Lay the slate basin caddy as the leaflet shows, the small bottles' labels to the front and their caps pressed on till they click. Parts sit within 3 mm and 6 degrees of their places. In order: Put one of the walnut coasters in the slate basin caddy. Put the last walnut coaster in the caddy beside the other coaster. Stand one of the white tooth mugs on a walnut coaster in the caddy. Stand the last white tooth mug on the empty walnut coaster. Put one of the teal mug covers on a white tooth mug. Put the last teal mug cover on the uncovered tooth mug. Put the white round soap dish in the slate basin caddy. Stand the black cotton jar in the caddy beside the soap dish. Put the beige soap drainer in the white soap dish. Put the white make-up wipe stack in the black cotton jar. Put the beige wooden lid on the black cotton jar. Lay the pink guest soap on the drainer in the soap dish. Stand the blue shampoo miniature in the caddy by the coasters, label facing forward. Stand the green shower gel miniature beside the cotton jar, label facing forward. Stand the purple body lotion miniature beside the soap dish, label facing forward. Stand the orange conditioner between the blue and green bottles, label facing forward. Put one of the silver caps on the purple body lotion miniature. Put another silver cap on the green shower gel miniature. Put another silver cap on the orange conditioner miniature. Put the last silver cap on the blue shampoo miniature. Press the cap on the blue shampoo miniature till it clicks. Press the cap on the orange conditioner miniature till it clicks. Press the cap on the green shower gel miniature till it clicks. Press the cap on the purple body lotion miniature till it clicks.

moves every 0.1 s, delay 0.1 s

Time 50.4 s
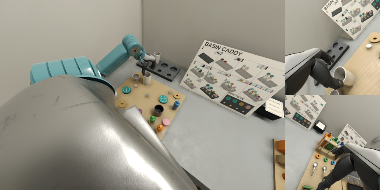C556 R634586209500600500583500556096t515488623i521606624m504606625e586574139 L510605367500600500428500431066t515494625i521413626m504413625e433588325

L498505498
L497511496
L497516497
L499518498t500498500i500501500m500503500
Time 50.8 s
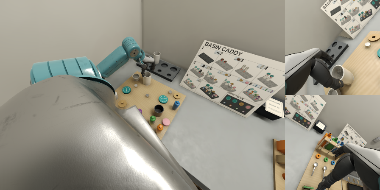C556 R634586209500600500583500556096t515488623i521606624m504606625e586574139 L509608367500600500428500431066t515494625i521413626m504413625e432589323

L500517499t500496500i500504500m500505500
L500514500t500496500
L500508500t500496500i500504500m500505500
Lt500496500i500504500m500505500
